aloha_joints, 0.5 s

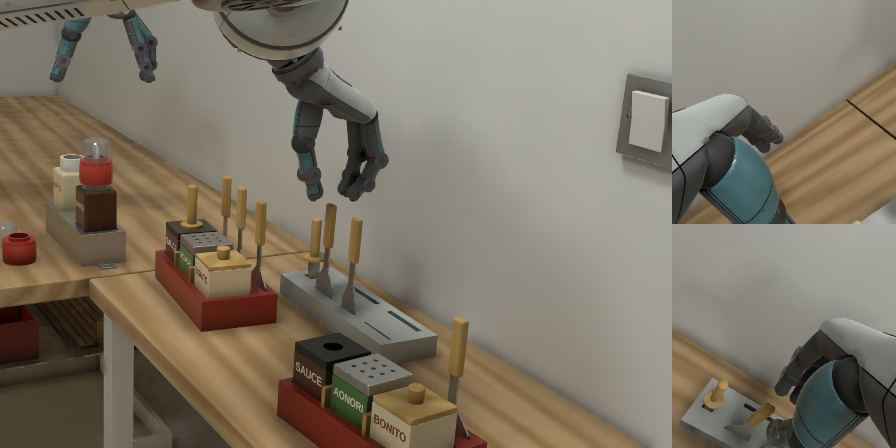R joints 130 24 -109 98 64 -65 80, 797 49 185, 0 0 -100, 100 7 0, 29, tips 21 33 153, 30 82 155, 6 83 154. L joints 36 70 13 119 68 -87 23, 602 500 264, 0 0 -100, -100 0 0, 119, tips 21 14 152, 30 -130 154, 6 -130 154. Torso joints 458. Base. Camera 221 -1101 516, 43 85 -29, 90 -43 7
[0.627, 1.227, 0.235, 2.084, 1.181, -1.513, 0.406, 1.00, 0.021, 0.014, 0.152, 0.030, -0.130, 0.154, 0.006, -0.130, 0.154, 2.262, 0.415, -1.900, 1.711, 1.112, -1.128, 1.391, 0.24, 0.021, 0.033, 0.153, 0.030, 0.082, 0.155, 0.006, 0.083, 0.154, 0.458, 0.000, 0.000, 0.000]

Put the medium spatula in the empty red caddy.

[0.625, 1.226, 0.237, 2.084, 1.181, -1.513, 0.405, 1.00, 0.021, 0.014, 0.152, 0.030, -0.130, 0.154, 0.006, -0.130, 0.154, 2.218, 0.406, -1.920, 1.700, 1.067, -1.108, 1.424, 0.26, 0.021, 0.032, 0.153, 0.030, 0.083, 0.155, 0.006, 0.084, 0.154, 0.458, 0.000, 0.000, 0.000]
